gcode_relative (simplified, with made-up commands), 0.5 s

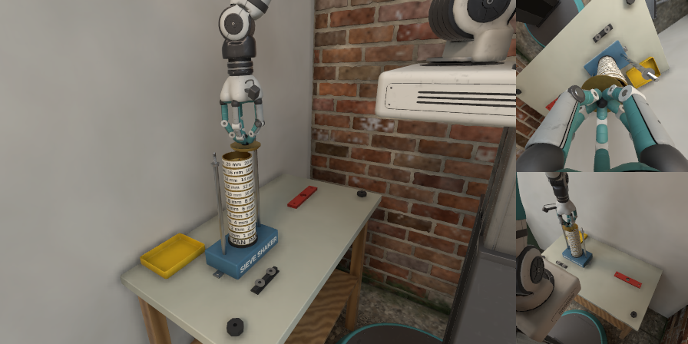R 470 218 359, -1 0 -100, 100 1 -1, 13, tips 0 -14 146, 14 -4 146, 9 12 146, -8 12 146, -14 -4 146. Base. Camera 20 763 543, 56 -74 -37, -81 -59 -4

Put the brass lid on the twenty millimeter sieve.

G91 G1 X20.4 Y6.6 Z-22.8 A-0.1 B-0.2 C-0.4 S11.1
M100 (thumb) 0.0 -12.8 6.8
M100 (index) 12.0 -3.1 7.0
M100 (middle) 8.0 10.3 7.3
M100 (ring) -8.0 13.6 9.0
M100 (little) -13.2 -4.7 8.1
